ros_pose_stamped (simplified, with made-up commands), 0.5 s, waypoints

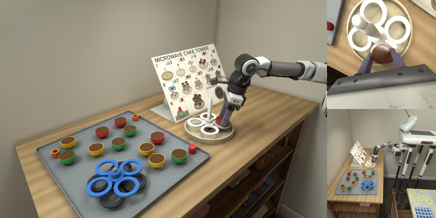R 595 -25 57, 20 18 -96, 68 -74 0, 51. Base. Camera 179 615 482, 69 -56 -46, -65 -76 -4
pose: {position: {x: 0.5948, y: -0.0250, z: 0.0572}, orientation: {x: -0.923, y: -0.361, z: -0.125, w: 0.048}}
gripper: {position: 0.0509}
base: {forward: 0.0000, left: 0.0000, turn_left: 0.000}

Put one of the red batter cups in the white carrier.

pose: {position: {x: 0.5948, y: -0.0250, z: 0.0532}, orientation: {x: -0.923, y: -0.361, z: -0.124, w: 0.047}}
gripper: {position: 0.0609}
base: {forward: 0.0000, left: -0.0002, turn_left: 0.000}
